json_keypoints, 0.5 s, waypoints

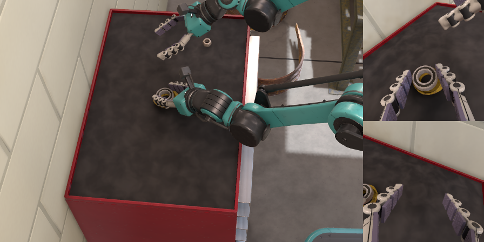R 769 -457 1053, 78 13 -61, 16 -99 0, 81. L 748 -308 1009, 58 -56 -60, -70 -72 0, 49. Camera 580 635 2356, 8 -53 -84, -100 -6 -5
{"right": {"points": [674.6, -472.7, 1125.5, 760.6, -407.5, 1052.7, 776.8, -507.2, 1052.6]}, "left": {"points": [678.7, -241.4, 1080.6, 724.1, -333.1, 1009.0, 772.3, -283.2, 1009.3]}}

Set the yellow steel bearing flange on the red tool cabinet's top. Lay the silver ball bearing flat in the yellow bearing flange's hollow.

{"right": {"points": [674.5, -472.2, 1125.7, 760.6, -407.0, 1052.9, 776.8, -506.7, 1052.9]}, "left": {"points": [678.3, -241.9, 1066.1, 727.0, -330.3, 994.7, 768.5, -287.4, 994.9]}}
